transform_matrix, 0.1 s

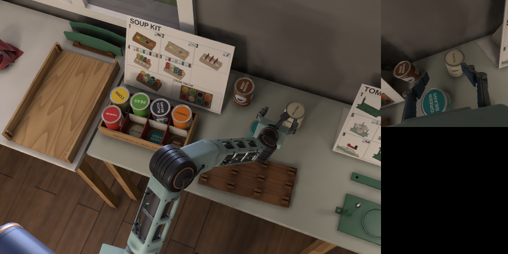R 676 -301 144, 73 -14 -67, -19 -98 -1, 97. Camera -12 -242 1575, 37 15 -92, 26 -96 -6
matrix: 0.653 -0.194 0.732 0.676 -0.137 -0.981 -0.137 -0.301 0.745 -0.011 -0.667 0.144; gripper: 0.097

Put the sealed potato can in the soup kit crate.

matrix: 0.641 -0.245 0.727 0.685 -0.163 -0.970 -0.182 -0.336 0.750 -0.001 -0.662 0.142
